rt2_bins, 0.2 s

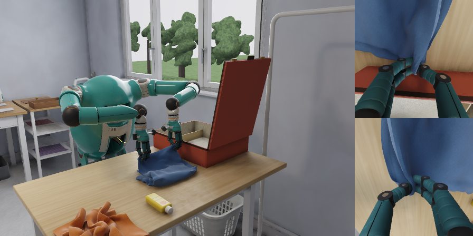R 485 -67 78, 5 0 -100, 100 1 5, 0, tips 0 -6 146, 12 5 148, -12 5 147. L 488 138 84, 6 0 -100, -100 0 -6, 0, tips 0 8 146, 12 -6 147, -12 -6 147. Base. Camera 1625 -822 624, -73 63 -25, 65 76 -1

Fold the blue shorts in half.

0 134 128 134 128 127 128 255 128 128 128 128 128 128 128 128 128 133 128 136 129 127 128 255 128 128 128 128 128 128 128 128 128 128 128 128
